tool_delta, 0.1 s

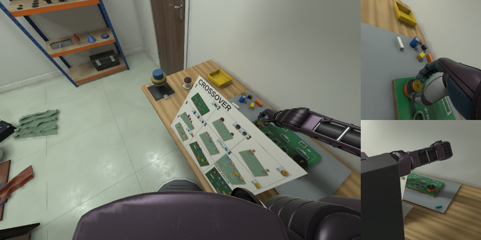R 391 503 305, 0 100 0, 29 0 96, 30, tips 13 18 104, 20 61 105, 5 61 105, -8 33 55, -18 33 50. Base. Camera 570, 0 84 54, 100 0 0

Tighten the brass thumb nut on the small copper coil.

R500500500500500500496t500504500i500496500m500495500r500500500l500500499 B500500500
